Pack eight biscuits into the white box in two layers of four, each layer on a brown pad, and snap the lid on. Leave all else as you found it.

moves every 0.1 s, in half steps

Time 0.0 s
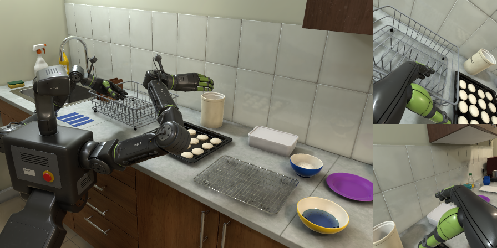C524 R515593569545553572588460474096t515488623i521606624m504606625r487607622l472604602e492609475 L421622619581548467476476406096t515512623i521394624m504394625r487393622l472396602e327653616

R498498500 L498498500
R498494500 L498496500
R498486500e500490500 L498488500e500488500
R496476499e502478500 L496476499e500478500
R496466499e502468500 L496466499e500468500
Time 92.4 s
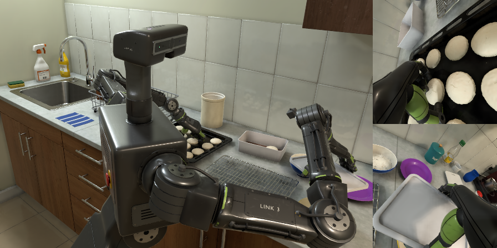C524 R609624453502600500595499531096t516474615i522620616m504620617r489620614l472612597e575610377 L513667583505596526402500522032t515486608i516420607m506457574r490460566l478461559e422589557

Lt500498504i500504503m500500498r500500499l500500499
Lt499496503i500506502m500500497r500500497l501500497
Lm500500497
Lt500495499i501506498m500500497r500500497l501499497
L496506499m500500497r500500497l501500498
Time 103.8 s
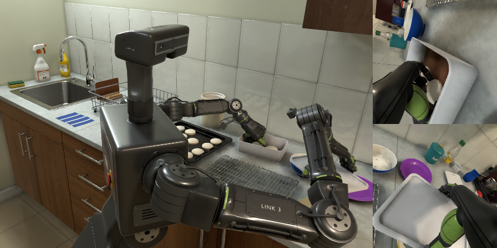C524 R609624453502600500595499531096t516474615i521620616m504620618r488619615l472612597e575610377 L588664573534590528436500576030t516484608i516422608m506455562r490457556l478458551e487618556

L497456495t499505506i499496507m500501502r500501501l500501501
L495430497i499497505m500501506r500501502l500500503
L484420501498502502500t500503503m500502507r500502506l500501504
L464428507497502504500i500499500m500501507r500501504l501502506
L434454515496504507500m500500506
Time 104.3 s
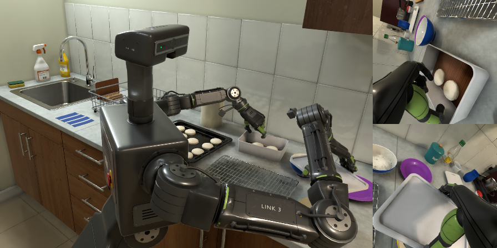C524 R609624453501600500595499531096t516474615i521620616m504620618r488619615l472612597e575610377 L584649574533590527436500577037t515489614i515417615m506457570r490459561l478459555e483612559

L408480522494506509500r500502503l500500502
L395494525492508511500r500502503l500500502
L393494525492508511500m500500501r500501503e431484516
L395494525492508511500l501501502
Rt496503501i501491504 L395496523494508511500r500499501
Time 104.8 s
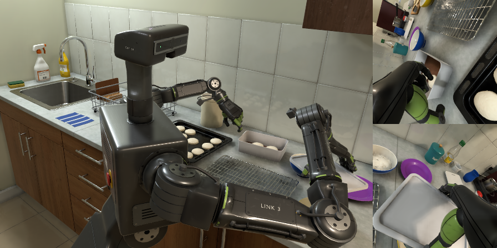C524 R609623453502600500595499531096t516474615i521620616m504620618r488619615l472612597e575610377 L557646581527594520442500581038t515489614i515417615m506457574r490461564l478460559e464608564

L397498524494508511500r500499501
L397498526492508511500r500499501
L395500525492506511500
L395506525494506511500
L397512524494508511500
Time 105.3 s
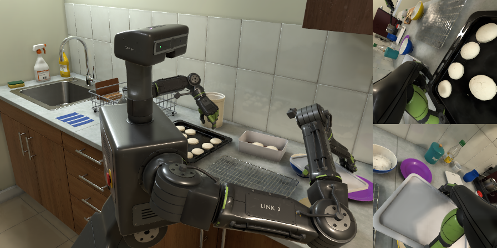C524 R609624453502600500595499531096t516474615i522620616m504620618r489620615l472612597e575610377 L528647588519597512447500585038t515489614i515417615m506457574r490460566l479461560e447604564

L399518524494508511500
L399520524494508511500
L403520523494506511500
L425516517496504507500
L451510510497504505500
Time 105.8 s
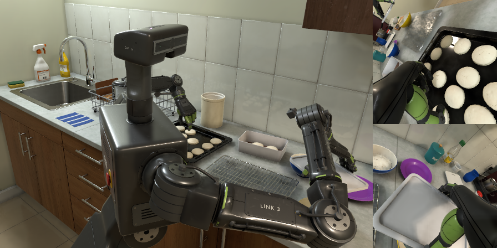C524 R609623453502600500595499531096t516474615i522620616m504620618r489620615l472612597e575610377 L503653594511599506453500588038t515489614i515417615m506457574r490460566l479461560e437599563

L475504503
hold
hold
hold
L498502498500506500500
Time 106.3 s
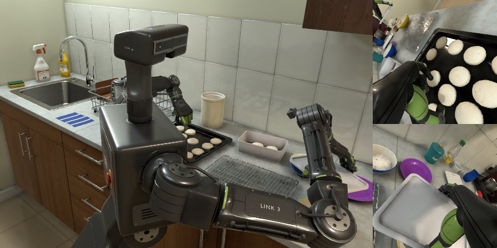C524 R609624453501600500595499531096t516474615i522620616m504620618r489620615l472612597e575610377 L500654595510599504454501589038t515489614i515417615m506457574r490460566l479461560e436599562

L498510498500512500500
L500522498502520500500
Rt498503501i500490504r500493503 L500532498502526502500
L498538500502518502500
L498538500500508500500
